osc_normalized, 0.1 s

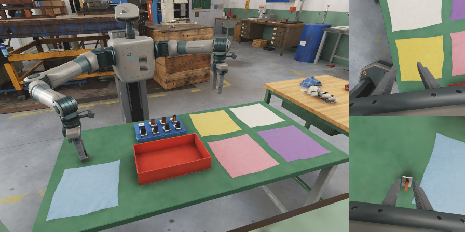R 631 -493 40, 0 0 -100, 99 -15 0, 38. L 632 311 187, 0 0 -100, 97 -24 0, 63. Base. Camera 1463 -444 653, -76 41 -51, 49 87 -3

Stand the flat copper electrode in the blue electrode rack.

[0.000, 0.000, 0.000, 0.000, 0.000, 0.000, 1.00, 0.000, 0.000, 0.000, 0.000, 0.000, 0.000, 0.02, 0.000, 0.000, 0.000]
